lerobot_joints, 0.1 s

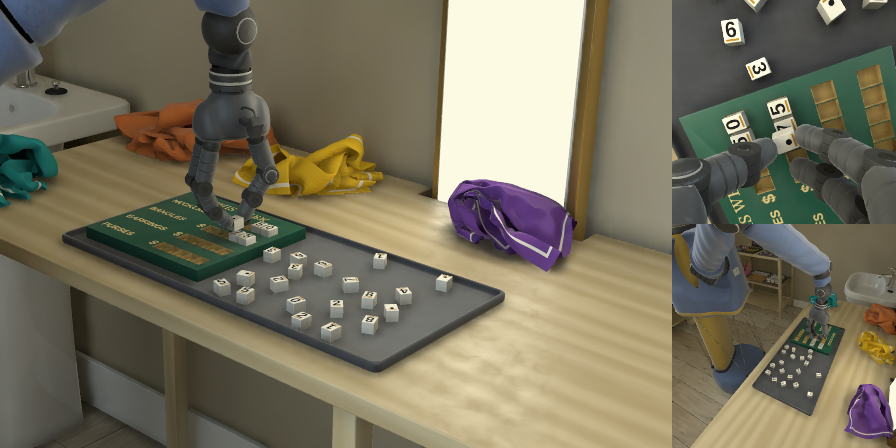R joints -41 135 28 121 -55 16 19, 647 -382 65, 0 -1 -100, -69 72 -1, 12, tips 0 -17 177, 15 18 179, -15 16 178. Torso joints 577. Base. Camera -768 -947 629, 90 26 -36, 29 -96 2
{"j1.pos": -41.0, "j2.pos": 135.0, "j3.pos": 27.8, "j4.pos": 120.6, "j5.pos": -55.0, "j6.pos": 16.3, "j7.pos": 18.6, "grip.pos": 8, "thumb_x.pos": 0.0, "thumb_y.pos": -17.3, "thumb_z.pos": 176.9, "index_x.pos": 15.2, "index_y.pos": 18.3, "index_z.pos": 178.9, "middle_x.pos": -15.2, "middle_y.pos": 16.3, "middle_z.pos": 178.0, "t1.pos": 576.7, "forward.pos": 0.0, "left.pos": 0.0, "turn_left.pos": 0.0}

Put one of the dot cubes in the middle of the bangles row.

{"j1.pos": -41.7, "j2.pos": 135.5, "j3.pos": 28.6, "j4.pos": 120.7, "j5.pos": -54.4, "j6.pos": 16.4, "j7.pos": 20.2, "grip.pos": 0, "thumb_x.pos": 0.0, "thumb_y.pos": -14.4, "thumb_z.pos": 176.0, "index_x.pos": 15.2, "index_y.pos": 14.8, "index_z.pos": 177.8, "middle_x.pos": -15.2, "middle_y.pos": 16.2, "middle_z.pos": 178.0, "t1.pos": 576.9, "forward.pos": 0.1, "left.pos": 0.1, "turn_left.pos": 0.0}
